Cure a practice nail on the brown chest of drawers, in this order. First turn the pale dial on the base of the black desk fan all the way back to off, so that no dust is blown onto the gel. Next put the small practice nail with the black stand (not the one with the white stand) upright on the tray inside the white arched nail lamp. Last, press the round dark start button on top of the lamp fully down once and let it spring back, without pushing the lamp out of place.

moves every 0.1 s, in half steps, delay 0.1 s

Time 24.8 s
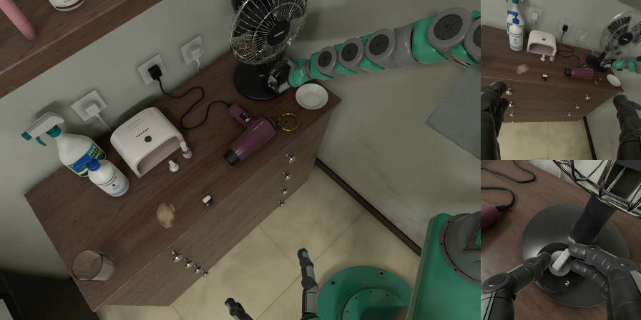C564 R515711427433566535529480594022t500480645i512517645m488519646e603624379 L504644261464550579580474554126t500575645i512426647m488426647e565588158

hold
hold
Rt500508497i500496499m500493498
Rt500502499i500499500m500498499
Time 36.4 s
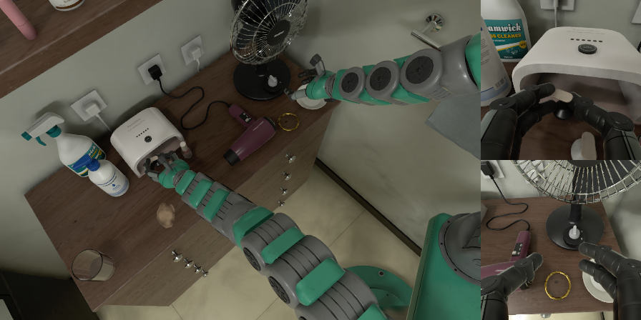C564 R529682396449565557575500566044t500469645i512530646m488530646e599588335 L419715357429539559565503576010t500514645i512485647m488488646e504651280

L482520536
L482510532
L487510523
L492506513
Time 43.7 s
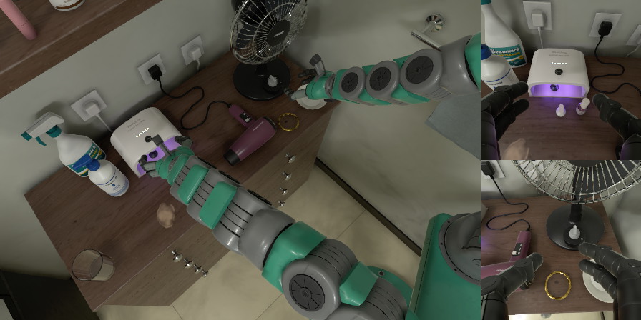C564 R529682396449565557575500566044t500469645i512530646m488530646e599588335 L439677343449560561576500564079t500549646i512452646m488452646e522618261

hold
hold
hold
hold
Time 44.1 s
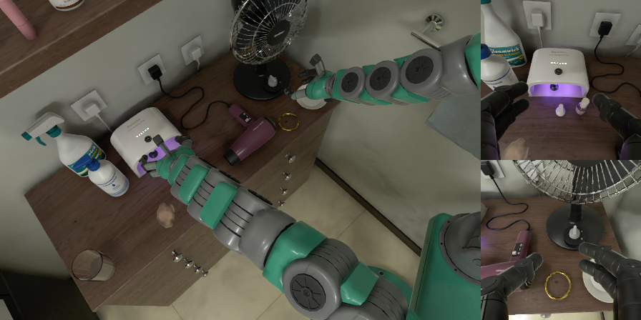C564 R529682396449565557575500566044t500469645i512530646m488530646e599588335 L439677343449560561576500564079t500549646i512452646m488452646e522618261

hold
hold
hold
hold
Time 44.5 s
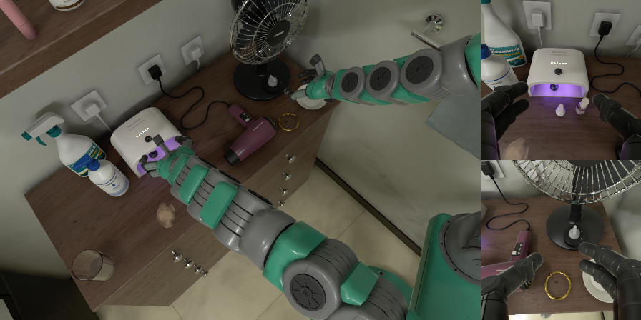C564 R529682396449565557575500566044t500469645i512530646m488530646e599588335 L439677343449560561576500564079t500549646i512452646m488452646e522618261

hold
hold
hold
hold
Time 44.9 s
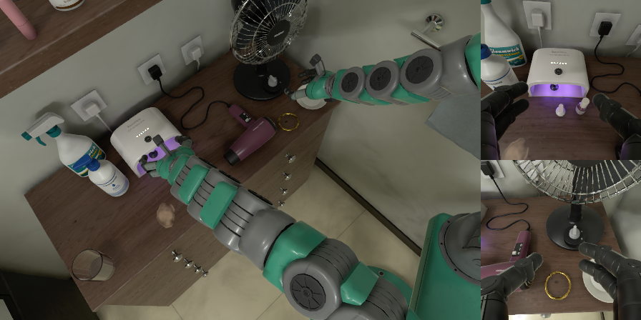C564 R529682396449565557575500566044t500469645i512530646m488530646e599588335 L439677343449560561576500564079t500549646i512452646m488452646e522618261

hold
hold
hold
hold
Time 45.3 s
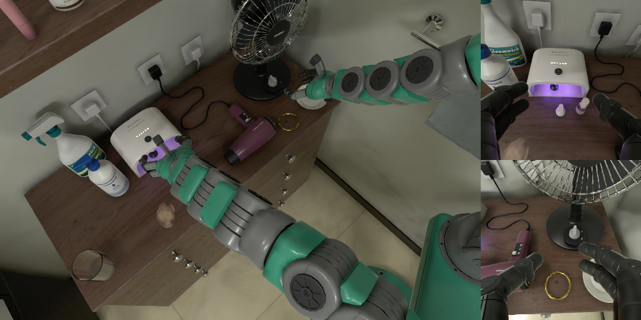C564 R529682396449565557575500566044t500469645i512530646m488530646e599588335 L439677343449560561576500564079t500549646i512452646m488452646e522618261

done
